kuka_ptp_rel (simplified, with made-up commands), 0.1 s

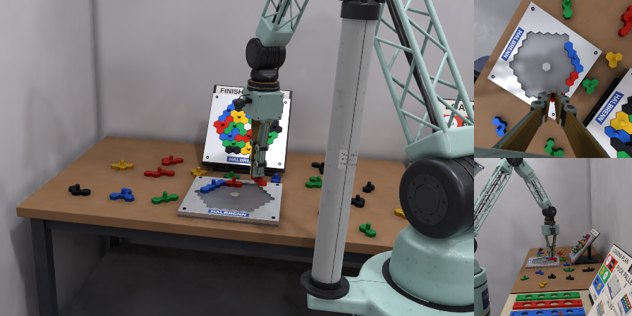R joints -35 31 118 0 31 -80, 565 379 82, 0 0 -100, 91 42 0, 11. Torso joints 94. Base. Camera -827 306 609, 94 9 -34, 12 -99 5

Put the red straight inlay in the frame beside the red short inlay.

PTP_REL {A1 -0.03, A2 0.18, A3 0.00, A4 -0.03, A5 -0.17, A6 -0.21}
GRIP(0.0)
